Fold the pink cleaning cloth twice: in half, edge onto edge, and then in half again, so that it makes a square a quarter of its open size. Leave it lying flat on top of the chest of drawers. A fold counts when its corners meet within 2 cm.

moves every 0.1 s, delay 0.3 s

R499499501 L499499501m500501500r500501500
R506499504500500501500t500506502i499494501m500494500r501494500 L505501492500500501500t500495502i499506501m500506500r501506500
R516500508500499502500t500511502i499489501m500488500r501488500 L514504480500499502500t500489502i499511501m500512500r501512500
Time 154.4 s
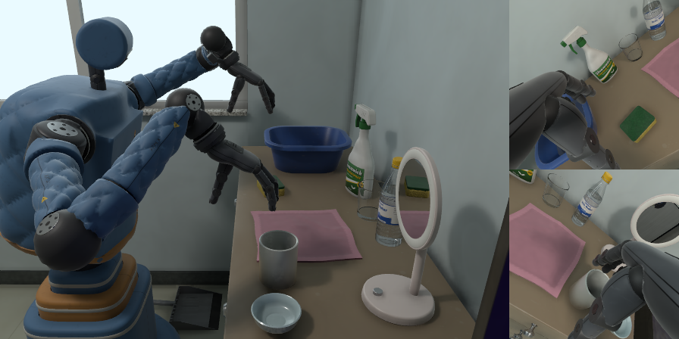C522 R496596434500600500600500499096t517487622i529606624m506607625r482607621e431586380 L500574540500600500400500500096t517513622i529394623m506393625r482393621e461546616

R524502511500498503500t500512501i499489501m500488500r501488500 L520507471500499503500i499511501m500512500r501512500
R526503512500498503500t500511500i499488500m500488500r501489500 L522510467500499503500t500489500i499512500m500512500r501512500
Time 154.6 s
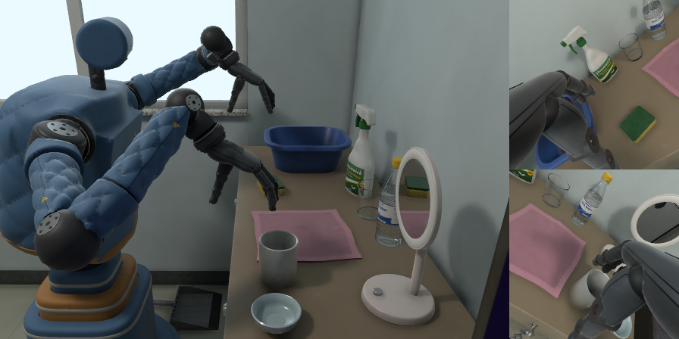C522 R497596435499600500600501499096t517488622i529604624m506606625r482605621e432587380 L501574539499600500400499500096t517512622i529396624m506395625r482395621e462546614

R526503512500499503500t500510500i499489500m500488500r501489500 L522513466500498503500t500490500i499511500m500512500r501511500
R527504513499499503500t500501500i500499500m500499500r501494500 L523515466499498502500t500490500i500504500m500505500r500505500
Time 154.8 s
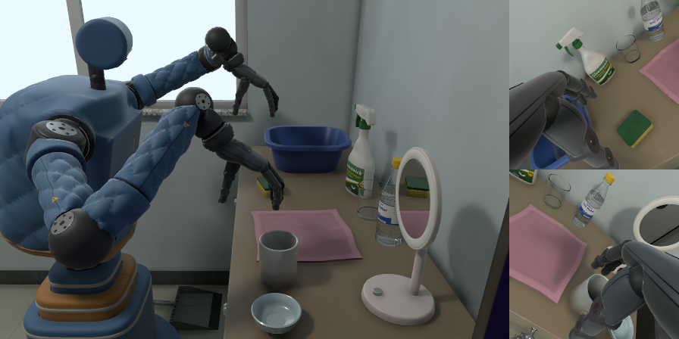C522 R503597437497600500600503501082t517497624i528595625m506597625r483596621e438588384 L505576533496600500400496499083t517503624i528405625m506404625r483404621e465546607

R528504514499499502500t500513500i500494500m500496500r500495500 L524518466499499502500t500496500i500504500m500505500r500505500
R528505514500499502500t500502500i500497500m500497500 L524520466500499502500t500496500e510509460
